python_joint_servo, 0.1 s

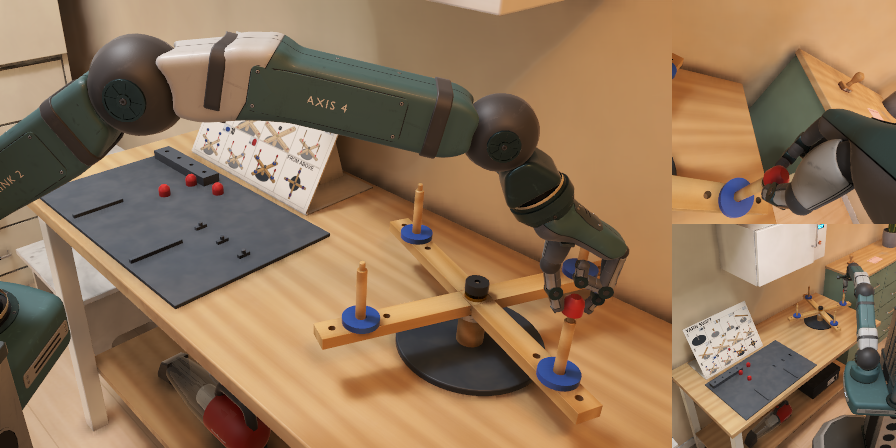R joints 89 47 55 42 0, 92 -740 201, 0 0 -100, 2 -100 0, 9, tips 15 30 125, 16 63 125, 6 45 64. Torso joints 474. Base. Camera -559 -531 655, 87 9 -49, 11 -99 1
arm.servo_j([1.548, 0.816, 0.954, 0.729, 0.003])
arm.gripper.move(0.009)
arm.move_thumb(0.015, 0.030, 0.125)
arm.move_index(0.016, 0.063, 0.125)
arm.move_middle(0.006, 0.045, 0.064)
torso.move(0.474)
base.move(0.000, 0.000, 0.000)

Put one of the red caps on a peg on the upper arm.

arm.servo_j([1.548, 0.817, 0.963, 0.718, 0.003])
arm.gripper.move(0.000)
arm.move_thumb(0.016, 0.038, 0.122)
arm.move_index(0.016, 0.057, 0.123)
